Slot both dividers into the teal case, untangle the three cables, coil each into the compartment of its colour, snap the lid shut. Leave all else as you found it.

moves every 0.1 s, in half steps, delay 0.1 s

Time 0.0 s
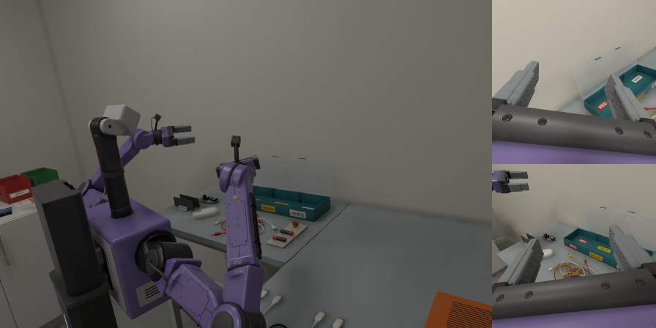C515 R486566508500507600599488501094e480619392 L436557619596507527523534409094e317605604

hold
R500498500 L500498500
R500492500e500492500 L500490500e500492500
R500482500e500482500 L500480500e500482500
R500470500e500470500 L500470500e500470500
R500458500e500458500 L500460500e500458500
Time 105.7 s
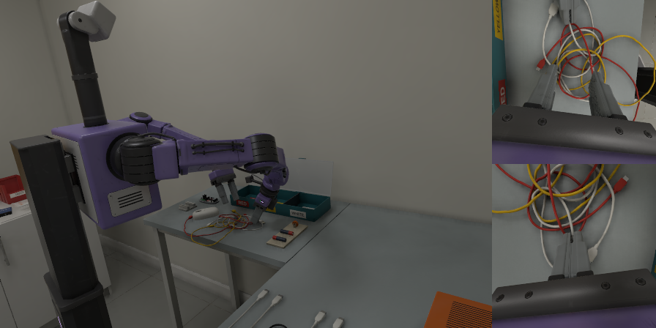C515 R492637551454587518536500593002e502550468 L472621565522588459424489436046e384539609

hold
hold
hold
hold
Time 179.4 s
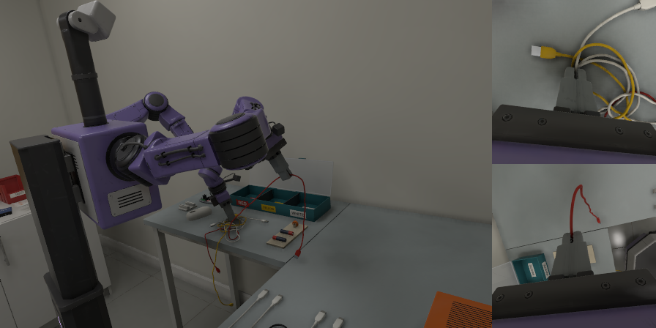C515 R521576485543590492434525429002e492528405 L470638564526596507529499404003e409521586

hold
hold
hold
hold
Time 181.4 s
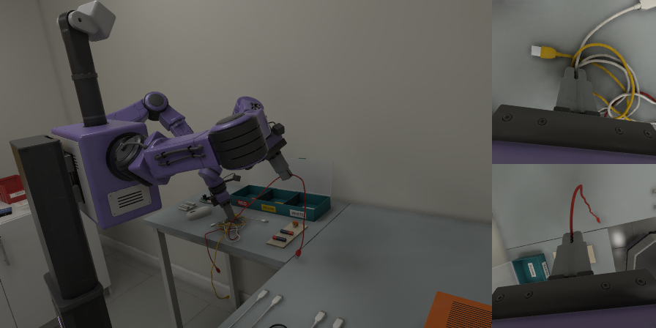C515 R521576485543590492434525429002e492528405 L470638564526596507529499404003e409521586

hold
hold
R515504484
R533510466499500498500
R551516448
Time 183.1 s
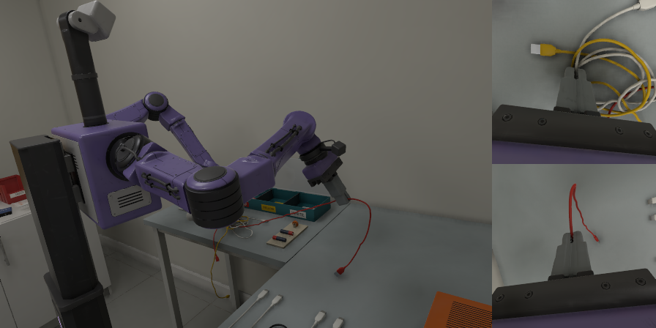C515 R554585450546588488435524428002e479549390 L471638564526596507530499404003e409521586

R572520425
R565520430498500497500
R557516439498500497500
R538510457
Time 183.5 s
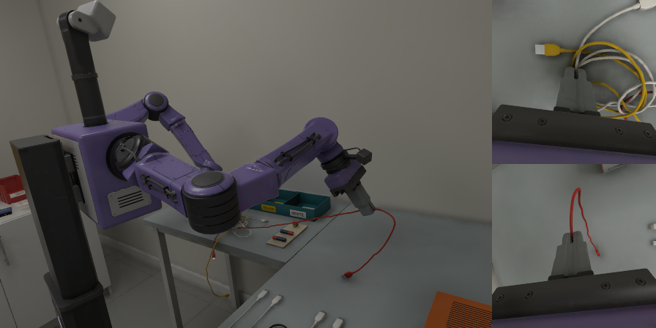C515 R565589439547587487435524428002e478550390 L471638564526596507530499404003e409521586

hold
R509502491
hold
hold
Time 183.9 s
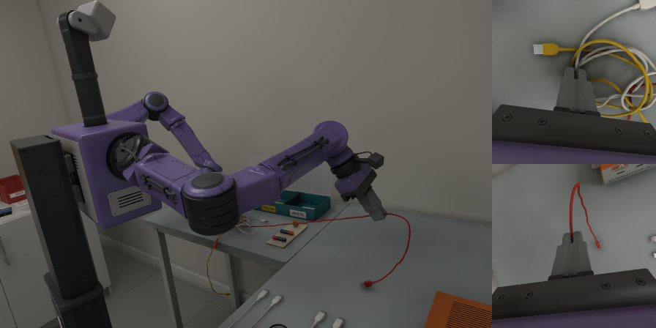C515 R569590435548587486435524428002e478551389 L471638564526596507530499404003e409521586

hold
hold
hold
hold
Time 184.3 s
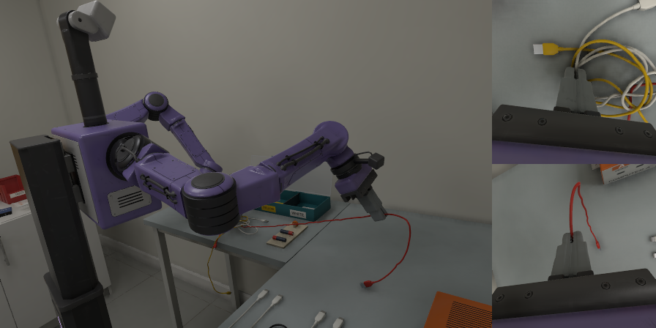C515 R569590435548587486435524428002e478551389 L471638564526596507530499404003e409521586

hold
hold
hold
hold
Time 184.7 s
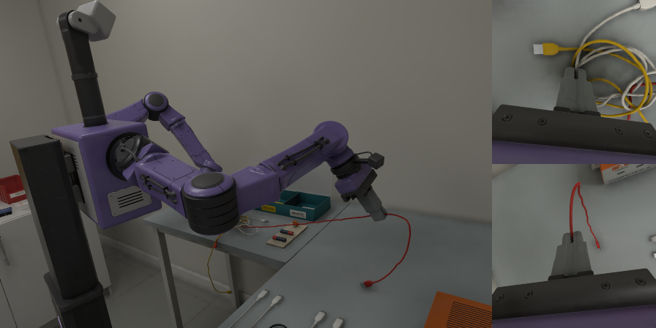C515 R569590435548587486435524428002e478551390 L471638564526596507530499404003e409521586

hold
hold
hold
hold
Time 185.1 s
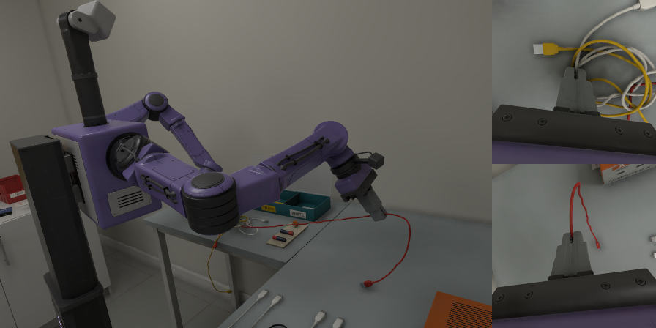C515 R569590435548587486435524428002e478551390 L471638564526596507530499404003e409521586

hold
R494476495497500500500
R487452489
R478426484
R475412479498502501500
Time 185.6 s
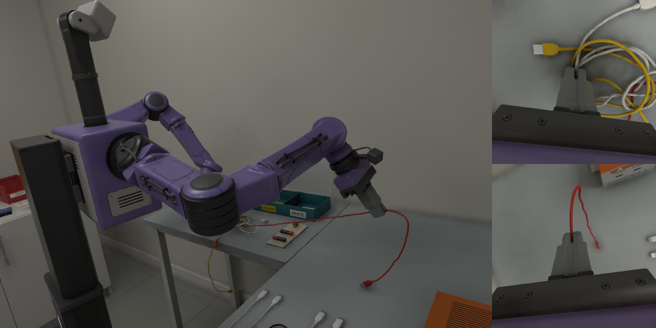C515 R568586434548587485435524428002e477551389 L471638564526596507530499404003e409521586

R472404478497502502500
R474400477496502501500
R472400478496502501500
R472400478496502501500
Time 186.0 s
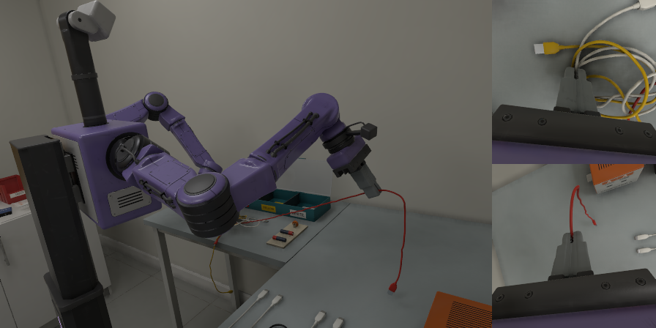C515 R564571431548586484434523428002e476551388 L471638564526596507530499404003e409521586

R473406480
R476416480
R483440487497500502500
R491466491498500501500
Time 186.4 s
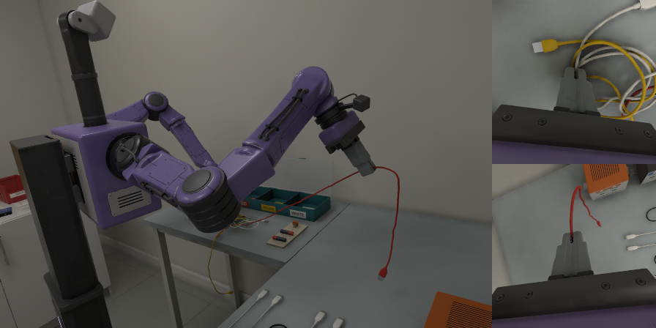C515 R560557427547586483434522428002e477549389 L470638564526596507530499404003e409521586

R496486498
hold
hold
hold
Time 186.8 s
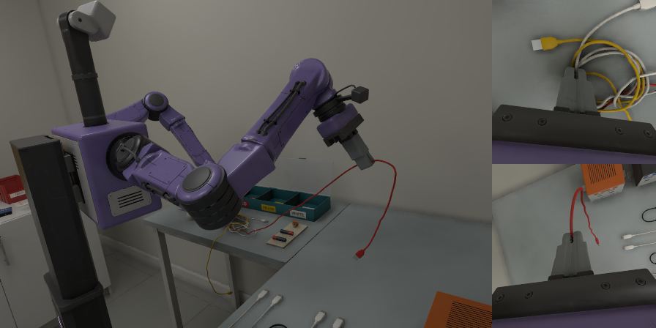C515 R559555427547587482434521428002e477548389 L471638564526596507530499404003e409521586

hold
hold
hold
hold
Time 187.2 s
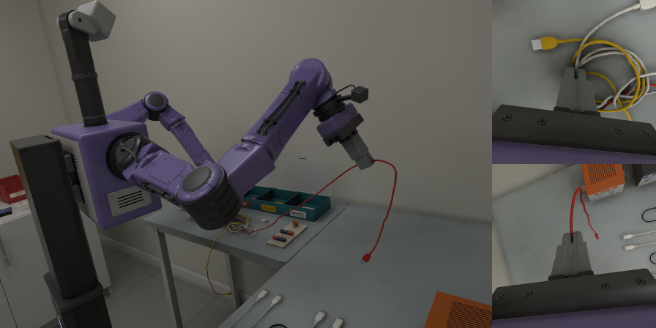C515 R559555427547586482434521428002e477548389 L471638564526596507530499404003e409521586

hold
hold
hold
hold
